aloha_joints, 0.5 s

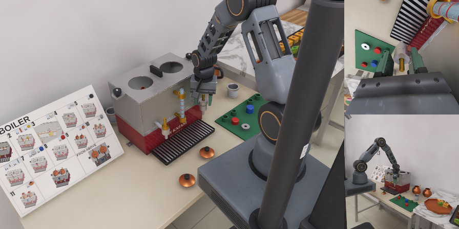R joints 8 33 115 0 33 -143, 468 -56 900, 0 0 -100, 69 72 0, 43. Torso joints 544. Base. Camera -268 540 1604, 66 -40 -63, -55 -83 -5
[0.134, 0.572, 1.999, -0.007, 0.570, -2.503, 0.46, 0.544, 0.000, 0.000, 0.000]

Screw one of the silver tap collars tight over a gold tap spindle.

[0.136, 0.572, 1.999, -0.007, 0.570, -2.505, 0.01, 0.544, 0.000, 0.000, 0.000]
